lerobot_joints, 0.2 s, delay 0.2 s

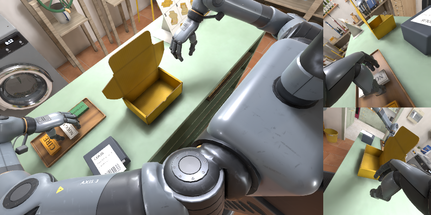R joints 10 64 0 135 98 -83 -16, 413 -189 139, -15 5 -99, 35 94 -1, 34, tips 17 21 124, 26 72 125, 6 72 125, -15 72 121. L joints 66 66 -89 47 -34 81 71, 586 367 38, -6 0 -100, 0 100 0, 58, tips 17 -10 124, 27 -84 124, 6 -84 124, -16 -84 121. Torso joints 646. Base. Camera 99 252 646, 38 -31 -87, -74 -67 -8
{"right_j1.pos": 10.2, "right_j2.pos": 63.7, "right_j3.pos": 0.0, "right_j4.pos": 134.9, "right_j5.pos": 97.9, "right_j6.pos": -82.9, "right_j7.pos": -15.5, "right_grip.pos": 36, "right_thumb_x.pos": 16.5, "right_thumb_y.pos": 21.3, "right_thumb_z.pos": 123.5, "right_index_x.pos": 25.8, "right_index_y.pos": 71.8, "right_index_z.pos": 125.0, "right_middle_x.pos": 5.6, "right_middle_y.pos": 72.1, "right_middle_z.pos": 124.7, "right_ring_x.pos": -14.8, "right_ring_y.pos": 72.0, "right_ring_z.pos": 121.0, "left_j1.pos": 65.5, "left_j2.pos": 66.4, "left_j3.pos": -89.2, "left_j4.pos": 46.9, "left_j5.pos": -34.4, "left_j6.pos": 80.8, "left_j7.pos": 70.8, "left_grip.pos": 60, "left_thumb_x.pos": 16.5, "left_thumb_y.pos": -9.7, "left_thumb_z.pos": 123.5, "left_index_x.pos": 26.9, "left_index_y.pos": -83.9, "left_index_z.pos": 124.3, "left_middle_x.pos": 5.6, "left_middle_y.pos": -84.0, "left_middle_z.pos": 124.3, "left_ring_x.pos": -15.9, "left_ring_y.pos": -84.3, "left_ring_z.pos": 121.2, "t1.pos": 645.6, "forward.pos": 0.0, "left.pos": 0.0, "turn_left.pos": 0.0}

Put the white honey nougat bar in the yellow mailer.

{"right_j1.pos": 10.1, "right_j2.pos": 63.7, "right_j3.pos": 0.0, "right_j4.pos": 134.9, "right_j5.pos": 97.9, "right_j6.pos": -82.9, "right_j7.pos": -15.5, "right_grip.pos": 36, "right_thumb_x.pos": 16.6, "right_thumb_y.pos": 21.1, "right_thumb_z.pos": 123.5, "right_index_x.pos": 25.5, "right_index_y.pos": 71.9, "right_index_z.pos": 125.0, "right_middle_x.pos": 5.6, "right_middle_y.pos": 72.2, "right_middle_z.pos": 124.6, "right_ring_x.pos": -14.6, "right_ring_y.pos": 71.9, "right_ring_z.pos": 120.9, "left_j1.pos": 64.2, "left_j2.pos": 65.0, "left_j3.pos": -89.2, "left_j4.pos": 45.6, "left_j5.pos": -34.2, "left_j6.pos": 79.9, "left_j7.pos": 69.6, "left_grip.pos": 60, "left_thumb_x.pos": 16.6, "left_thumb_y.pos": -9.7, "left_thumb_z.pos": 123.5, "left_index_x.pos": 26.8, "left_index_y.pos": -84.1, "left_index_z.pos": 124.3, "left_middle_x.pos": 5.6, "left_middle_y.pos": -84.1, "left_middle_z.pos": 124.2, "left_ring_x.pos": -16.2, "left_ring_y.pos": -84.5, "left_ring_z.pos": 121.3, "t1.pos": 645.6, "forward.pos": -0.1, "left.pos": 0.0, "turn_left.pos": 0.0}
